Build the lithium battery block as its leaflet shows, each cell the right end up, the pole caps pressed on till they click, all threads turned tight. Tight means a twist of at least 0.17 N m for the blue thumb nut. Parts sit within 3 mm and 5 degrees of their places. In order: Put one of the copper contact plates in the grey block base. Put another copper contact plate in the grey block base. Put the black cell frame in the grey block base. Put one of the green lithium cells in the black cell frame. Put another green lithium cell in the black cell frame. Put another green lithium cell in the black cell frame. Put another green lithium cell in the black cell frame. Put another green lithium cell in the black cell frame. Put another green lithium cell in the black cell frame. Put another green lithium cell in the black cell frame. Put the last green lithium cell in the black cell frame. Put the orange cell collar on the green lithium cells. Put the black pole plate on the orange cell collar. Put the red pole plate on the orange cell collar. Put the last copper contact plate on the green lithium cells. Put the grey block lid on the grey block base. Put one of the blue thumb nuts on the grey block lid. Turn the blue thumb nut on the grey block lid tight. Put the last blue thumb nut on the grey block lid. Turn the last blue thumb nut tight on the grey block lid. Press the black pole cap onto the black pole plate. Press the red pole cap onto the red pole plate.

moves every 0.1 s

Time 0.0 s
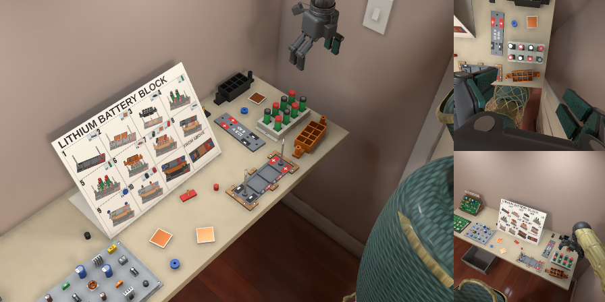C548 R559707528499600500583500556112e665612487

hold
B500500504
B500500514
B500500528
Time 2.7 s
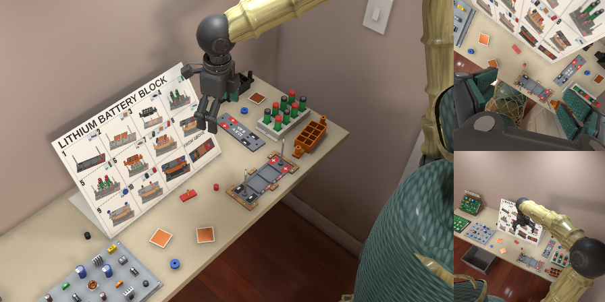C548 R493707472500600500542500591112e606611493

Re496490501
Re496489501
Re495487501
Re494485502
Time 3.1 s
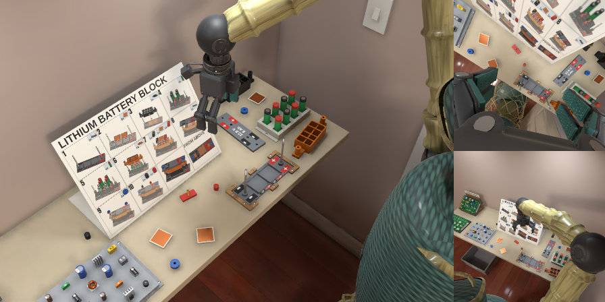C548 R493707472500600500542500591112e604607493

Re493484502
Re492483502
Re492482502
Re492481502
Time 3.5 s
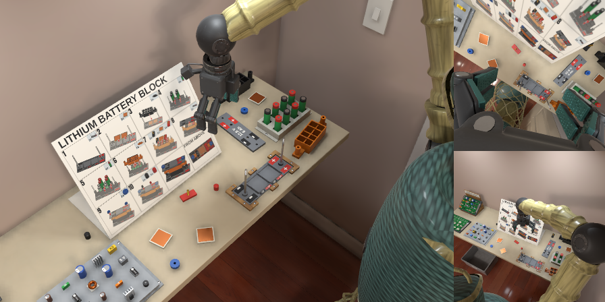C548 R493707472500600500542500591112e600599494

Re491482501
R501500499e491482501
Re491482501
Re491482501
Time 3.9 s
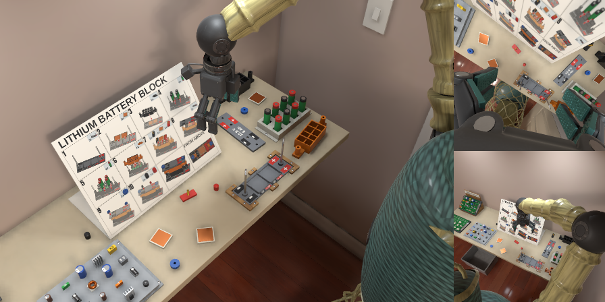C548 R493707472500600500542500591112e596591494

Re490483501
Re490484501
R500499500e491486501
Re493488500
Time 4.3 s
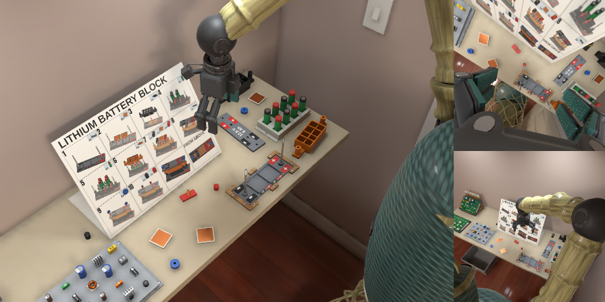C548 R493707472500600500542500591112e592585495

Re494490500
Re495492500
R500499499e496494500
Re498496500
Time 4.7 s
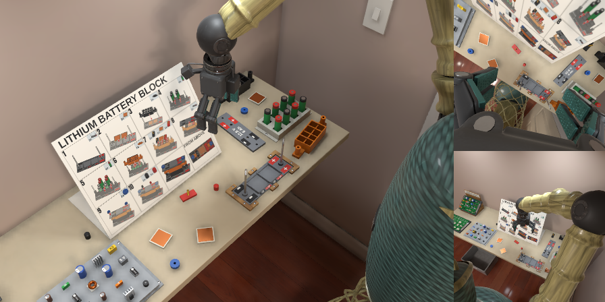C548 R493707472500600500542500591112e590581495

hold
hold
hold
R499503495500498500497
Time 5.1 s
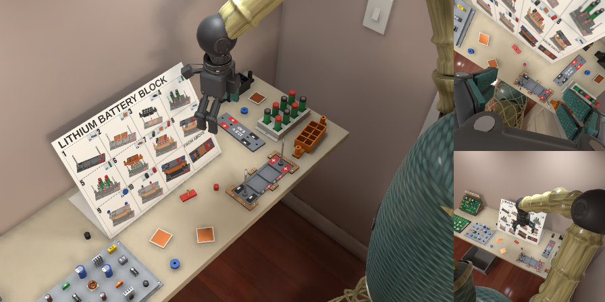C548 R493707472500600500542500591112e589581495

R498509489500496500489
R495519479500493500500
R493527471500490500491
R492533465500488500500
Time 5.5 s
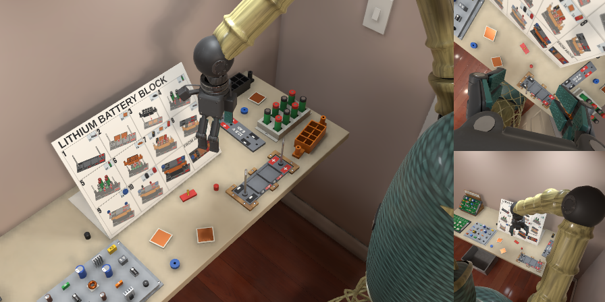C548 R492715464500600500532500595093e582583492

R492535463500487500490e464512488
R493535463500487500500e463514487
R493536463500487500490e463515485
R492536463500487501500
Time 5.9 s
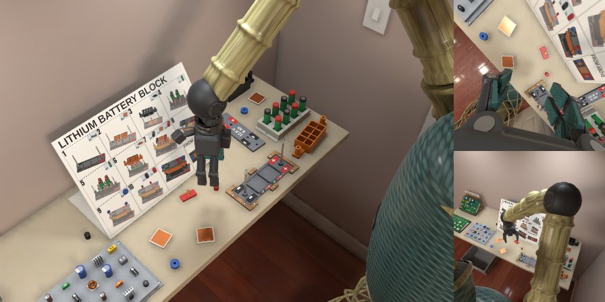C548 R488730448500600501514499599074e565588485

R492536462499487501491
R492536463499487500500
R493538466500487500496
R494540473500490501500
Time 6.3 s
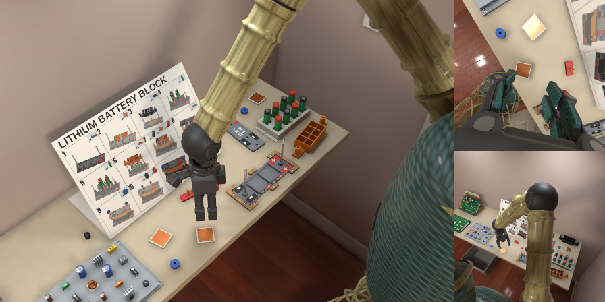C548 R485749431500600501492499600061e549597475

R496540480500493501500e470523483
R498533489e477520490
R499525497499499500500e484514493
R500515500e491507495
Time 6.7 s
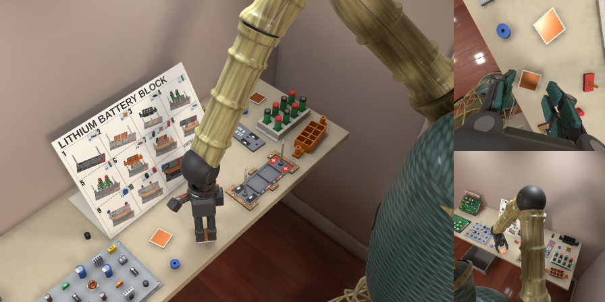C548 R484762427500600500488500599061e539605469

R500508499e495504497
Re499501498
hold
hold
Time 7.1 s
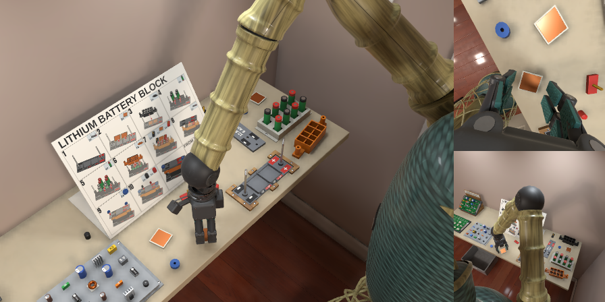C548 R484763427500600500488500599061e538606468

R500500500
hold
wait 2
R500507501
R500514501
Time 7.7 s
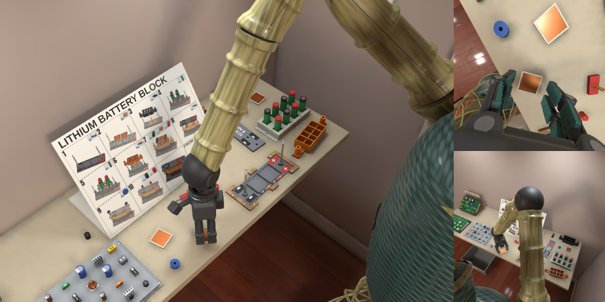C548 R484765427500600500488500599061e537607467

R500516501500499500500
R501513500
R501508499
R500504500
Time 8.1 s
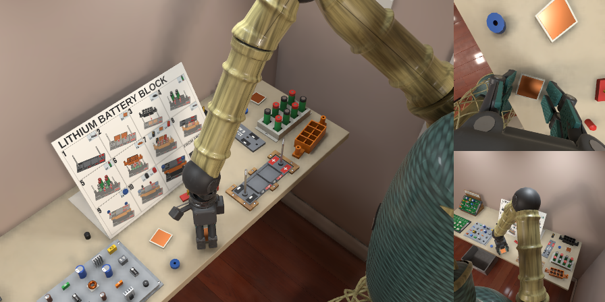C548 R484770427500600500487500599061e534610465

hold
hold
R500500500500500500474
hold
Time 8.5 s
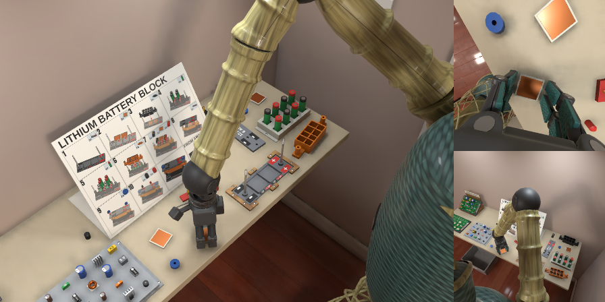C548 R484770427500600500487500599047e534610465

hold
hold
R500498500
R500487500e507493505
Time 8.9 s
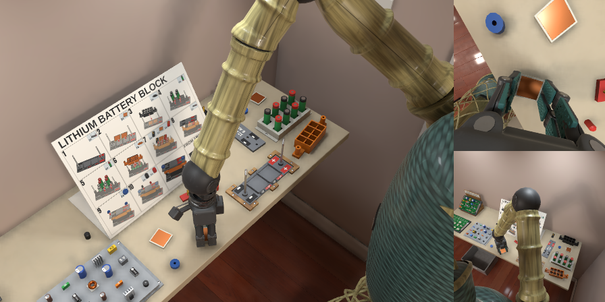C548 R484770427500600500487500599045e534610465

R501475500e515485510
R504462504500498500500e524478517
R509454509500496500500e532475525
R515454517500492500500e538476534
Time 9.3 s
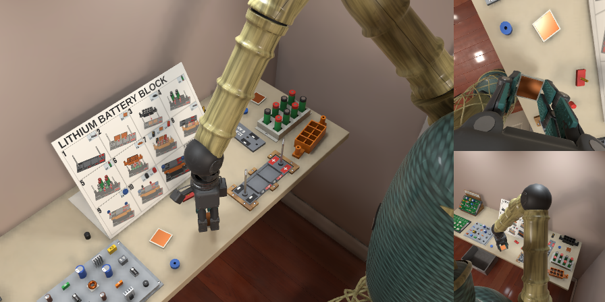C548 R486753430499600500483500598045e544601472

R522460525500489500500e540480539
R528470532500485499500
R532477536500483499500
R534482539500482499500
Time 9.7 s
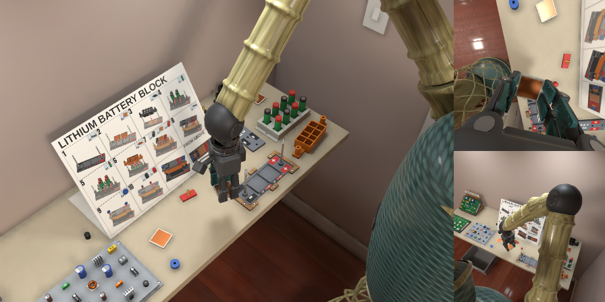C548 R498740444499600500461500592045e561594490

R534483539500482499500e545497547
R534484539500482499500e547501547
R533487538501483499500e547503543
R531497536501483499500e539507538
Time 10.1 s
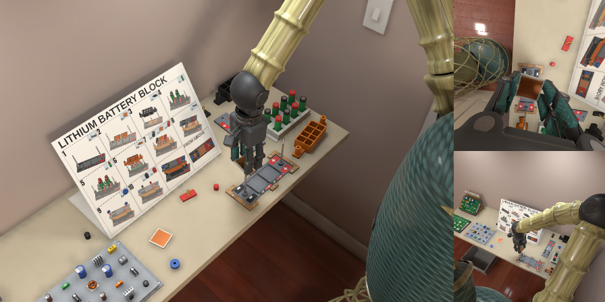C548 R512734461499600500439500579045e581593510

R528510533501485499500e528510532
R520527523500489499500
R512540513500493499500
R505546505
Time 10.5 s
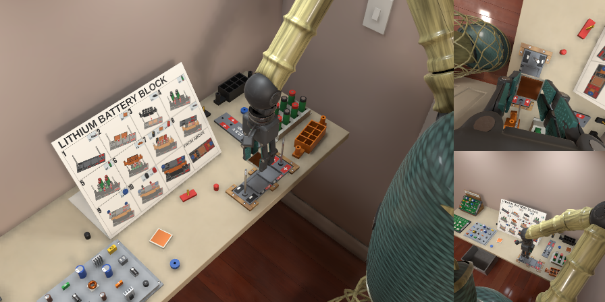C548 R520747470500600499428501569045e584599520

R501545501e462513491
R501537499e467513492
R501527500e476510493
R500516500500500501500e485505494
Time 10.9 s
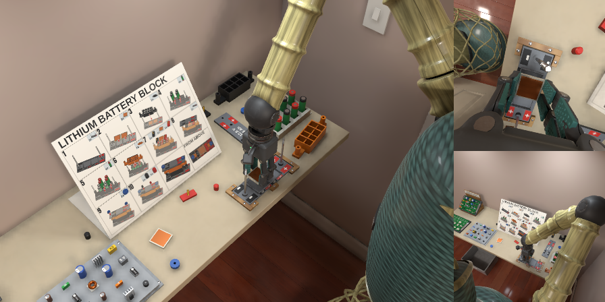C548 R520762471500600500428500569045e571604516

R500508500e493502497
Re497501498
R500500499
hold
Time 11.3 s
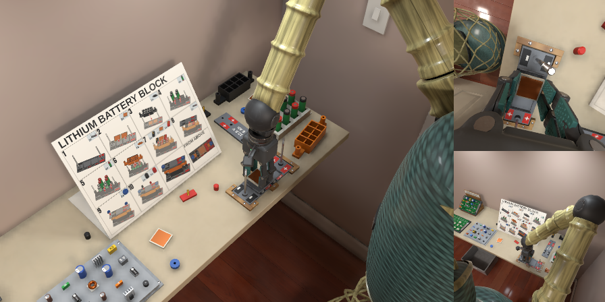C548 R520763470500600500428500569045e569605515

R500500500
hold
hold
hold
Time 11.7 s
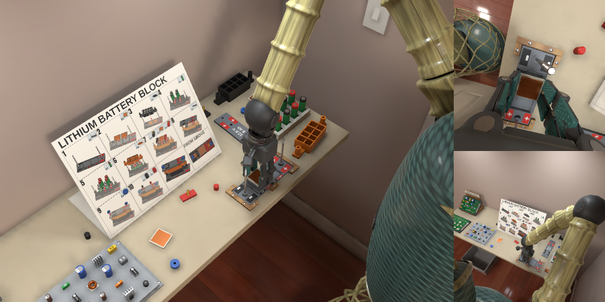C548 R520763471500600500428500569045e568605515

R500504499501500499500
R501508499502500498500
R500509500
R500507500
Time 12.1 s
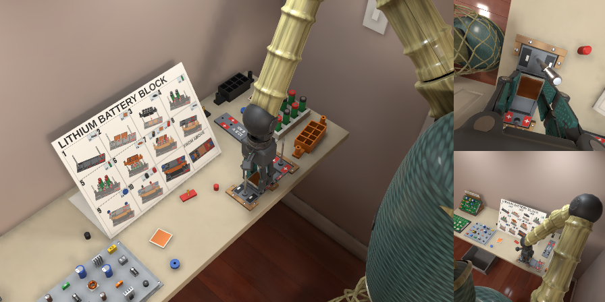C548 R520766470502600502428500569045e565606513

R501505500
R501504500
hold
hold
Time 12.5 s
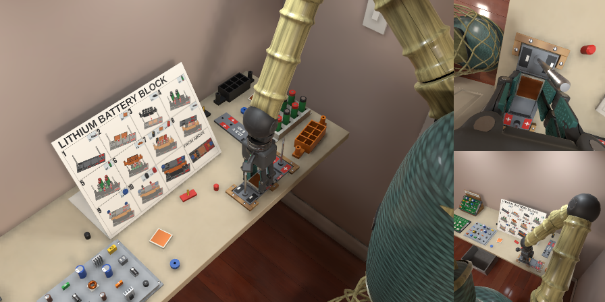C548 R520768470502600502428500569045e563607512

hold
R500500500500500500510
R500500500500500500508
hold
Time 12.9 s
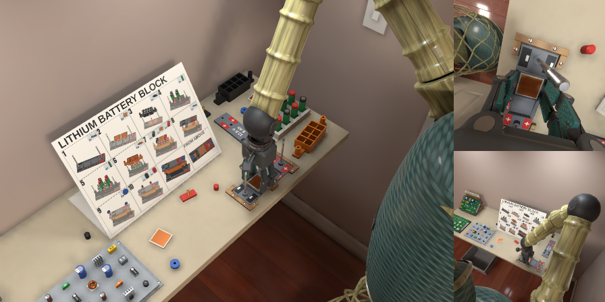C548 R520768471502600502428500569055e563607512

hold
R500498499
R499489498e510497505
R497479497e517493507
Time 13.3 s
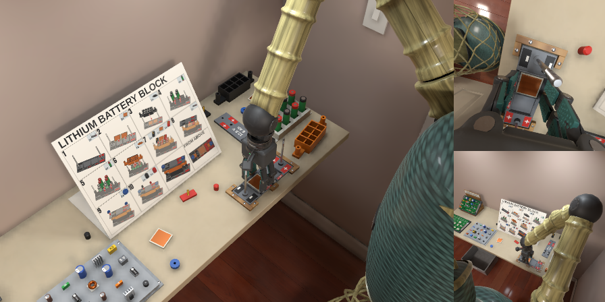C548 R519765470502600502428500569053e565606513

R491477491500499500500e512493503
R484481483500498500500e501496496
R476489475500497500500e487501490
R470496469500496500503e476506485
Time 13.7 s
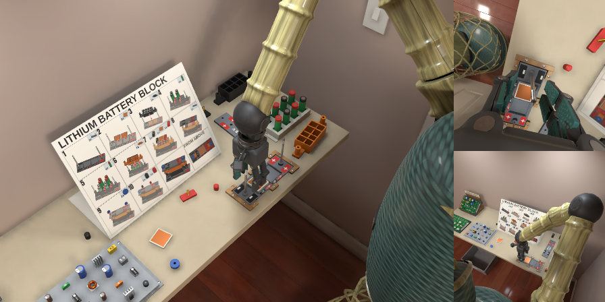C548 R512758462501600502425500567053e566604512

R466499465499496500500
R464499462499495500500
R462498460499495501500
R462499460500495501500e470513478
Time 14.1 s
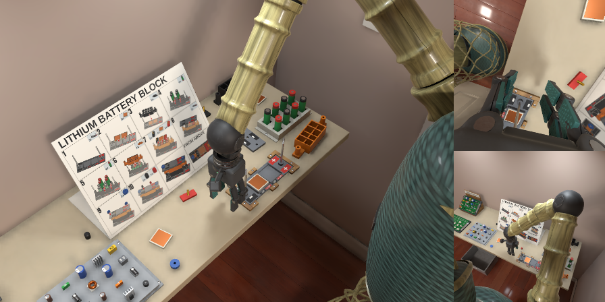C548 R496757445501600501421500561056e553608502

R462499461500495501500
R462499462499495501503
R459499466499495501500
R455499472499494501500e474521486
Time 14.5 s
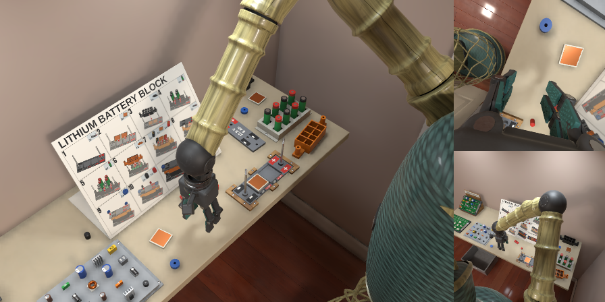C548 R479756429501600501416500555059e541614492

R451499481499494501500e477524493
R452499490499495501500e479524495
R457502496499496501500e482522496
R466506498500497501500e485520496
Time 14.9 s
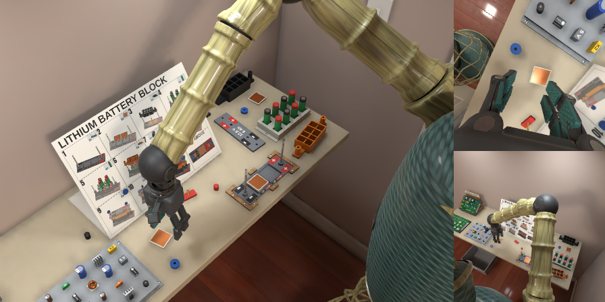C548 R462756425501600500413501549059e531625489

R477513499500498501500
R487517500
R495514501
R499509501
